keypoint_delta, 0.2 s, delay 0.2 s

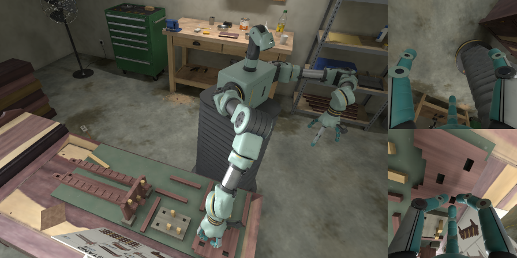R 87 877 336, -5 100 -6, -51 -8 -86, 18, tips 0 -17 147, 15 9 147, -15 8 146. L 666 740 787, 0 100 0, -72 0 -70, 142, tips 0 82 147, 71 -41 147, -71 -41 147. Base. Camera 969, 2 67 74, 100 -3 0

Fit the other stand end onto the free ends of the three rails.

R516503481507498520519505513t500500499i500500499m500500500 L500500500 B500500500
